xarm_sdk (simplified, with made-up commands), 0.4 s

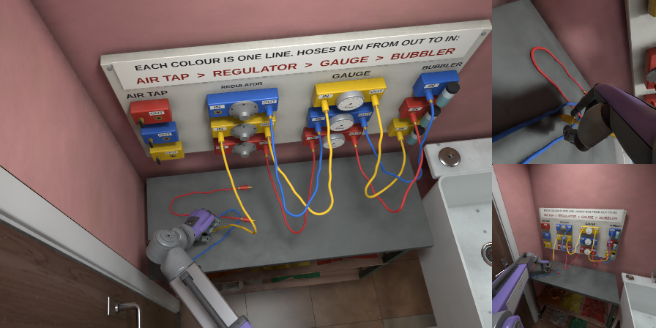R 666 154 38, -20 -39 -90, 89 -46 0, 7, tips 15 30 121, 15 67 122, 6 36 86, -9 31 78, -18 32 70. Base. Camera 327 128 1277, 38 -9 -92, -24 -97 0
arm.set_servo_cartesian([665.7, 154.3, 38.3, -179.8, 26.2, 63.0])
arm.set_gripper_position(62)
arm.move_thumb(15.3, 29.8, 121.0)
arm.move_index(15.3, 66.5, 122.3)
arm.move_middle(6.4, 36.5, 86.2)
arm.move_ring(-9.1, 31.2, 78.4)
arm.move_little(-18.1, 32.1, 69.8)
base.move(0.0, 0.0, 0.0)

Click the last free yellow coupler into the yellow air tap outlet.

arm.set_servo_cartesian([665.1, 153.6, 35.5, -179.9, 26.1, 62.9])
arm.set_gripper_position(0)
arm.move_thumb(15.8, 39.2, 117.7)
arm.move_index(16.5, 56.1, 119.9)
arm.move_middle(6.1, 35.3, 84.8)
arm.move_ring(-8.1, 30.6, 76.2)
arm.move_little(-17.5, 31.6, 68.1)
base.move(0.0, 0.1, 0.0)
